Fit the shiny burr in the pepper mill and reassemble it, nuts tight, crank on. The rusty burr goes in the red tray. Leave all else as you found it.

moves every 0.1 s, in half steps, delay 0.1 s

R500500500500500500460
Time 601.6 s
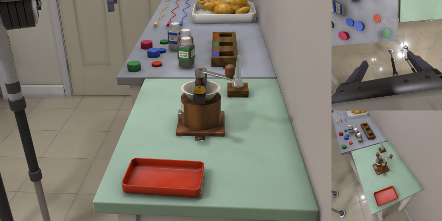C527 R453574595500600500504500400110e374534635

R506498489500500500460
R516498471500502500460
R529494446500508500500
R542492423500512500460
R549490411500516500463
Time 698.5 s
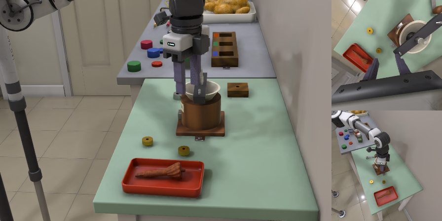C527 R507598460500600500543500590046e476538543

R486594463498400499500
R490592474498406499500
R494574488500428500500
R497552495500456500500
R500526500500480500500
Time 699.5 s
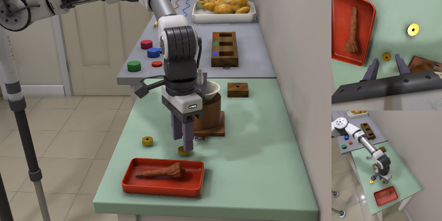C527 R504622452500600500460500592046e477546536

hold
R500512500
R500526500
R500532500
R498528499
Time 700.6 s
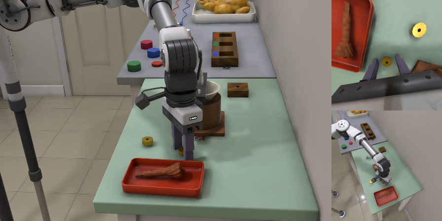C527 R504629452500600500460500592041e477549535

R500500500500500500460
hold
hold
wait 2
R500482500500494500500
R502460501500484500500
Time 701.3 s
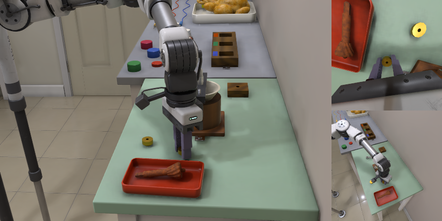C527 R504628452500600500459500591026e477548535

R505430509500464500500
R510410516500444500500
R515404525500434500500
R521406535500430500500
R527412546502430501500e491462539
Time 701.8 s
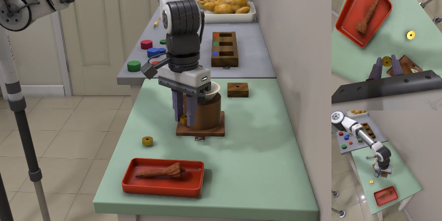C527 R507605457501600500420501560026e475535541

R532422552500432500500e496478543
R536450557500436500500
R533480555502444501500
R521506535502466501500
R507518513500486500500
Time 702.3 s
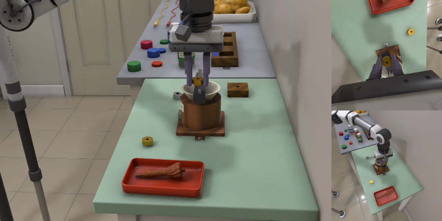C527 R515594471500600500401500511026e473530551

R502516501
hold
R498500499
hold
hold
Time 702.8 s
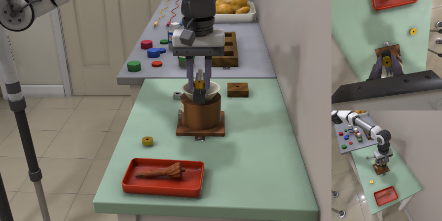C527 R515596471500600500401500510026e474531551

R500502500
R500504500
R500508500
R500508500
R500506500
hold
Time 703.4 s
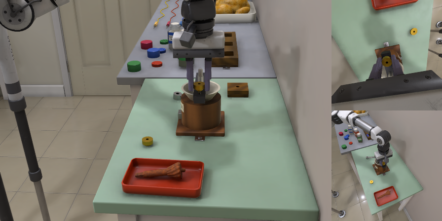C527 R515598471500600500401500510026e474532551

hold
hold
R500506500
R500512500500508500500
R500510500500546500500
R499504502500588500500
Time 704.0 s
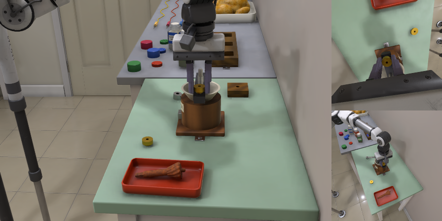C527 R515599471500600500401500517026e475533551

R500504500500608500500
R500502500500612500500
R502502501500612500500
R503502500500612500500
R503502500500612500500
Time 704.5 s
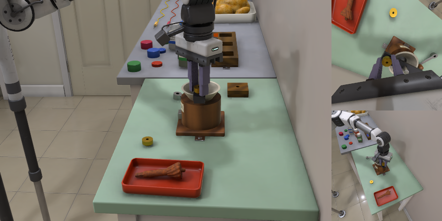C527 R514600471500600500460500592026e476538553

R503502500500612500500
R504502498500612500500
R503502497500612500500
R503502497500612500500
R503502497500612500500
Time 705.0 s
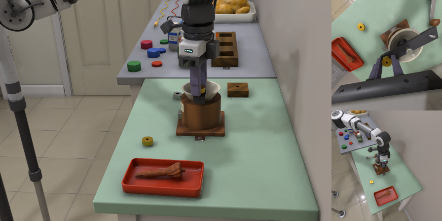C527 R514600472500600500559500581026e477543553

R503502497500612500500
R502502494500612500500
R502502494498612499500
R501500496498612499500
R499500494500612500500
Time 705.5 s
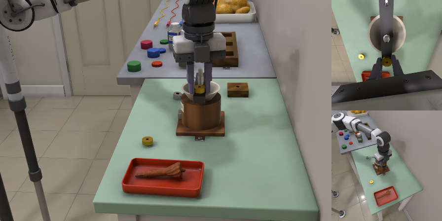C527 R515600472500600500600500490026e478546553

R499500494498614499500
R499500494498614499500
R498500496500612500500
R498500496500612500500
R498500496500612500500
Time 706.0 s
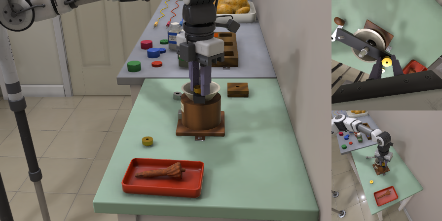C527 R515600472500600501541501409026e479549553

R497500497500612500500
R497500497500614500500
R496500499500614500500
R496500499500604500510
R497500500500566500508
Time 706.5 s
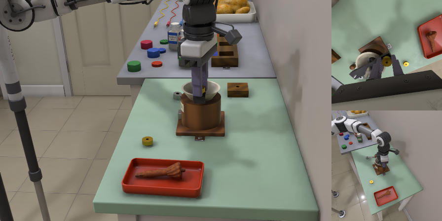C527 R515600471500600500442500418026e479551553

hold
R497500500500504500500
R500500500500492500500
R500500500500454500500
R500500500500412500500
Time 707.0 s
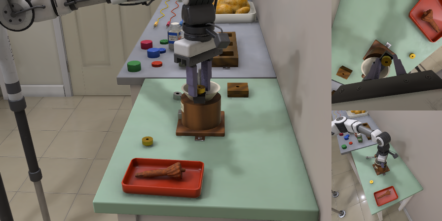C527 R515600471500600500432500426034e479551553

R500500500500392500500
R500500500500390500500
R500500500500390500500
R500500500500388500500
R500500500498388499500
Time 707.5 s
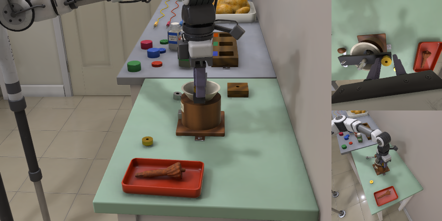C527 R515600471500600501525501403034e478548553

R500498500498388499500
R502500501499388502500
R500500500499390502500e500498500
R500500500500390500500
R500500500500388500500
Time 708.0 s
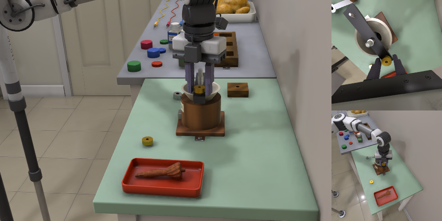C527 R515600471500600500596500473034e478546553

R500500500500388500500
R500500500500388500500
R500500500500388500500
R500500500500390500500
R500500500500390500500
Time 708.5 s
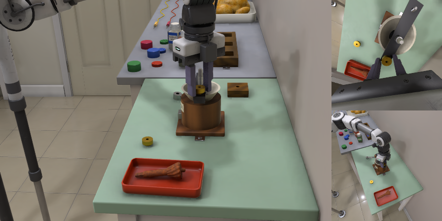C527 R515600471500600500572500570034e477543553

R500500500500388500500
R500500500500388500500
R500500500500388500500
R500498500500390500500
R499500502500390500500
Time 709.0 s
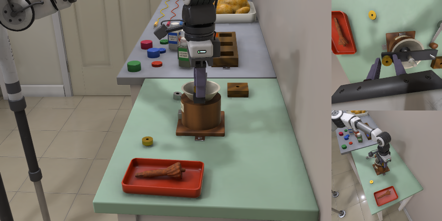C527 R515600471500600500476500597034e476538552

R500500500500388500500
R500500500500396500500
R500500500500436500500
R499500502500476500500
R500500500
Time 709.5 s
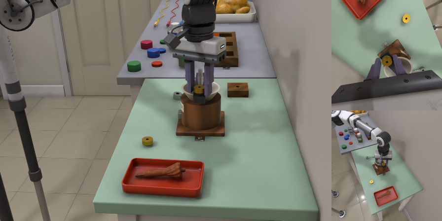C527 R515600471500600500413500550034e475535552

R500500500500500500466
hold
hold
hold
hold
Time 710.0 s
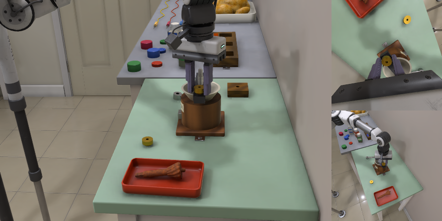C527 R515600471500600500413500549025e475535552

hold
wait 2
R500500500500548500500
R500500500500594500500
R500500500500610500500
R500500500500610500500
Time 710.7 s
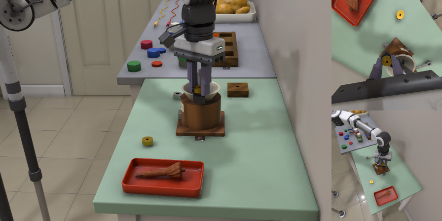C527 R515600471500600500442500582025e476537553

R500500500500610500500
R500500500500612500500
R501500498500612500500
R501500498500612500500
R501500498500610500500
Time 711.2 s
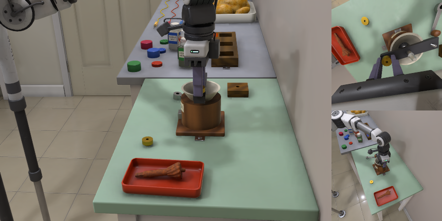C527 R515600471500600500542500591025e477542553

R501498498500610500500
R501498498500612500500
R501498498500612500500
R500498497498612499500
R500498497498612499500
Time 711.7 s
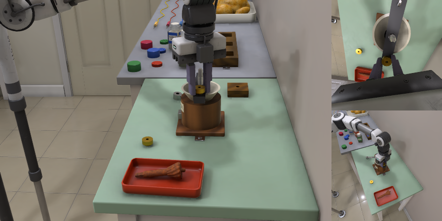C527 R515600471500600500599500510025e478545553

R500498497500612500500
R500498497500610500500
R500498497500610500500
R500498497500612500500
R500498497500612500500
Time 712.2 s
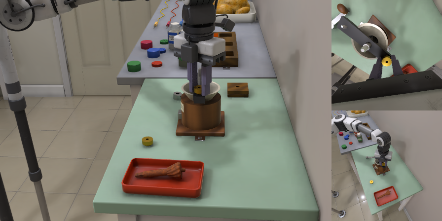C527 R515600471500600500559500419025e478548553

R500498497500612500500
R498498499500612500500
R498498499500612500500
R498498499500612500500
R498498499500604500510
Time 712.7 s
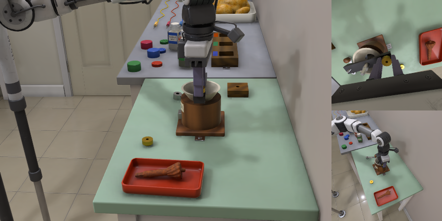C527 R515600471500600500460500408025e479550553

R500498500500566500509
hold
hold
R500500500500492500500
R500502500500454500500
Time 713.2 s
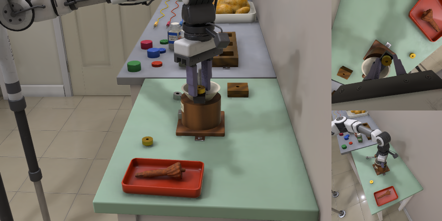C527 R515600471500600500428500431034e479551553

R500500500500412500500
R500500500500392500500
R500500500500388500500
R500500500500388500500
R500500500500388500500
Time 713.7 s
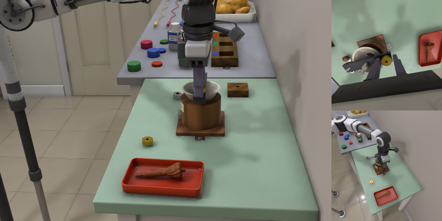C527 R515600471500600500505500400034e479549553

R500500500499390502500e500498500
R500500500498390499500
R500500500500388500500
R500500500500388500500
R500500500500388500500
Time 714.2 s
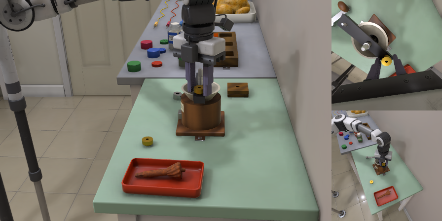C527 R515600471500600500589500454034e478547553

R500500500500390500500
R500500500500390500500
R500500500500388500500
R500500500498388499500
R500500500498388499500
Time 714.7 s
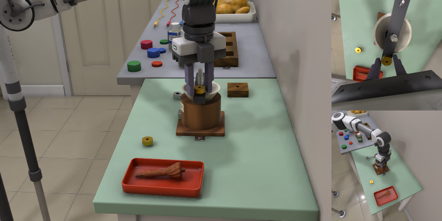C527 R515600471500600500585500553034e477543553

R500500500500388500500
R500500500500390500500
R500500500500390500500
R499500502500388500500
R500500500500388500500e497492500
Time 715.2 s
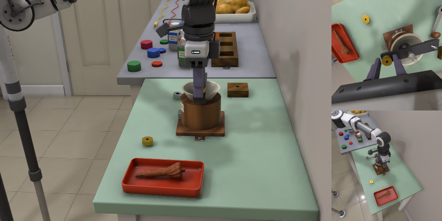C527 R515600471500600500497500600034e476539553

R500502500500396500500
R500500500500436500500
R500498500500476500500
hold
R500500500500500500466
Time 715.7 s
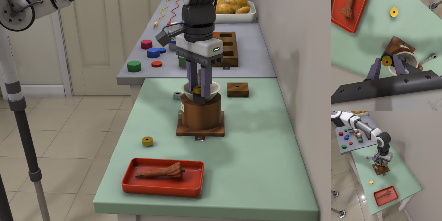C527 R515600471500600500440500580034e476538552

hold
hold
hold
hold
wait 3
R500500500500548500500
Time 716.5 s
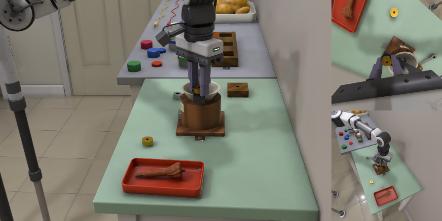C527 R515600471500600500440500580025e476538552

R500500500500594500500
R500500500500610500500
R501500498500610500500
R501500498500612500500
R501500498500612500500
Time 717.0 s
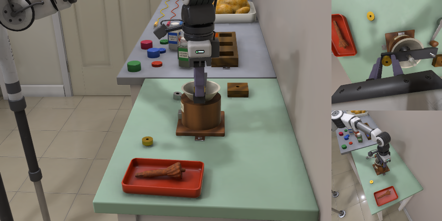C527 R515600471500600500522500598025e477542553

R501500498500610500500
R501500498500610500500
R501500498500612500500
R501500498500612500500
R500500497500612500500
